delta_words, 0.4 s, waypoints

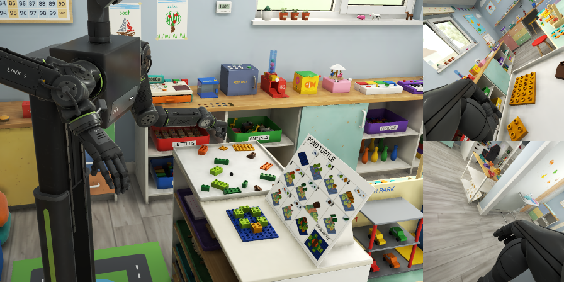R -198 488 889, -1 100 0, 81 0 -59, 81, tips 13 -10 103, 18 89 104, 3 90 105, -11 90 102, -24 88 86. L 98 847 1993, 20 95 23, -60 31 -74, 0, tips 18 -37 68, 15 -39 104, 5 -37 63, -8 -33 56, -19 -32 50. Base. Camera 910, 2 40 92, 100 -5 0

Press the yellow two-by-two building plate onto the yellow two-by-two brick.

R right 0t500500500 L down 26 near 1t500500500i500499501m500501500r500500500l500500500 B500500500
